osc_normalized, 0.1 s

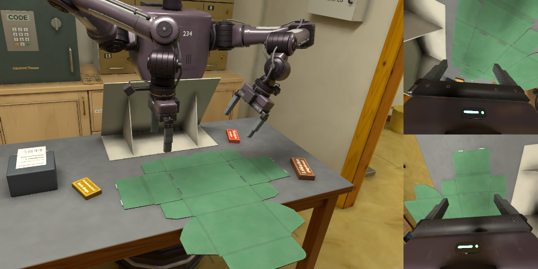R 493 -172 180, 0 -1 -100, -100 1 0, 110. L 448 108 176, -16 -43 -89, 94 21 -27, 110. Base. Camera 1250 -422 593, -80 40 -44, 41 91 8

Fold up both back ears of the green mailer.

[0.000, 0.000, 0.000, 0.000, 0.000, 0.000, -1.00, 0.032, 0.027, -0.017, 0.086, -0.055, -0.062, -1.00, 0.000, 0.000, 0.000]
